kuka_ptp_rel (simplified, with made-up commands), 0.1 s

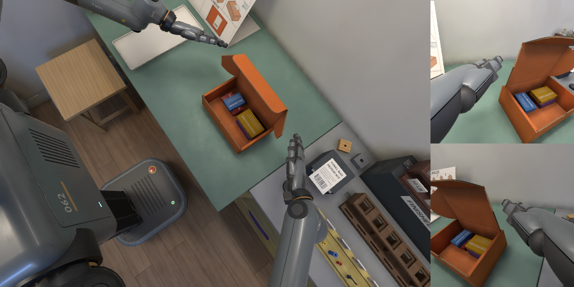R joints 31 79 -45 105 124 -30 6, 558 -211 938, -16 72 -67, 98 22 0, 28, tips 57 103 74, 33 142 97, 6 153 101, -22 144 97. L joints 49 83 -84 98 0 24 130, 557 202 937, -15 -73 -66, -98 20 0, 29, tips 58 -103 74, 33 -143 96, 6 -153 102, -22 -144 97. Torso joints 680. Base. Camera 317 -180 1595, 18 16 -97, 82 -56 6

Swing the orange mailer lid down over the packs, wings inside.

R: PTP_REL {A1 0.19, A2 -0.48, A3 1.38, A4 -1.38, A5 0.22, A6 -2.50, A7 -3.55}
R: GRIP(28.0)
L: PTP_REL {A1 1.31, A2 0.12, A3 -0.42, A4 -1.59, A5 -1.76, A6 2.20, A7 -1.17}
L: GRIP(28.1)
